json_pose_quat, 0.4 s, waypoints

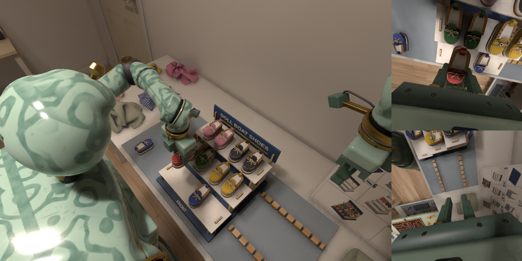R 504 -311 410, 0 0 -100, 100 0 0, 23. L 360 55 213, 0 1 -100, 0 -100 -1, 39. Base. Camera 145 -281 799, 42 50 -76, 75 -66 -2
{"right": {"position": [0.504, -0.311, 0.410], "rotation": [0.001, 0.709, 0.705, 0.001], "gripper": 0.023}, "left": {"position": [0.360, 0.055, 0.213], "rotation": [0.007, -1.000, 0.002, 0.001], "gripper": 0.039}, "base": [0.000, 0.000, 0.000]}

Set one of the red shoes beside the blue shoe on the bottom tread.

{"left": {"position": [0.338, 0.026, 0.161], "rotation": [0.003, -1.000, 0.002, 0.003], "gripper": 0.034}}
